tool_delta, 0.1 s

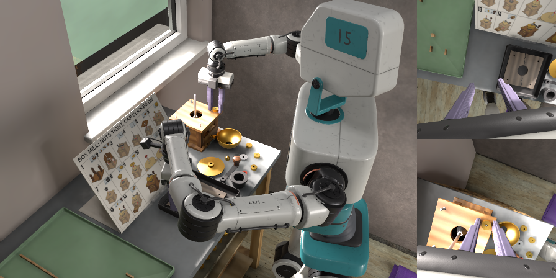R 31 1086 1462, 0 100 0, 94 0 -34, 31. L -91 1017 919, 0 100 0, 19 0 98, 61. Base. Camera 1215, 0 65 76, 100 0 0

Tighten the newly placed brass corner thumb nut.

R500500499500500440500 L500500500 B500500500
